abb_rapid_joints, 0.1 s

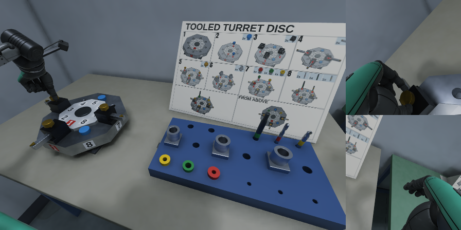R joints 115 87 -56 118 84 -112 48, 372 -401 306, 0 1 -100, 90 -43 0, 96, tips 15 -12 123, 21 106 124, 4 106 125, -13 107 122, -28 104 102. L joints 117 86 -101 88 55 -88 75, 472 624 100, 0 0 -100, -26 -96 0, 12, tips 11 -26 125, 17 -63 126, 7 -44 68, -10 -42 61, -22 -41 56. Torso joints 220. Base. Head 17 32. Camera 153 26 385, 72 25 -65, 29 -96 -5
T_ROB_R: MoveAbsJ [115.4,87.4,-56.0,118.2,83.9,-112.0,48.2], vmax, fine, tool0;
T_ROB_R: g_MoveTo 96.0;
T_ROB_R: Set_thumb [15.0,-12.0,123.1];
T_ROB_R: Set_index [21.1,105.6,124.2];
T_ROB_R: Set_middle [4.0,106.3,125.3];
T_ROB_R: Set_ring [-12.5,106.7,121.6];
T_ROB_R: Set_little [-28.1,104.4,102.2];
T_ROB_L: MoveAbsJ [116.7,85.7,-100.6,87.9,55.2,-88.0,75.1], vmax, fine, tool0;
T_ROB_L: g_MoveTo 12.3;
T_ROB_L: Set_thumb [11.4,-26.3,124.7];
T_ROB_L: Set_index [17.4,-62.7,125.5];
T_ROB_L: Set_middle [6.7,-44.5,68.4];
T_ROB_L: Set_ring [-9.8,-42.0,61.5];
T_ROB_L: Set_little [-21.7,-41.0,55.8];
Set_torso [220.2];
Set_base [0.0,0.0,0.0];
Set_head [17.2,31.8];

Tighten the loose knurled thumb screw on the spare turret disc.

T_ROB_R: MoveAbsJ [115.4,87.3,-56.0,118.2,83.9,-112.1,48.3], vmax, fine, tool0;
T_ROB_L: MoveAbsJ [116.7,85.7,-100.6,87.8,55.2,-87.9,75.0], vmax, fine, tool0;
T_ROB_L: g_MoveTo 0.0;
T_ROB_L: Set_thumb [11.3,-40.1,121.8];
T_ROB_L: Set_index [19.4,-50.7,121.5];
T_ROB_L: Set_middle [6.6,-44.6,67.9];
T_ROB_L: Set_little [-21.5,-41.0,55.9];
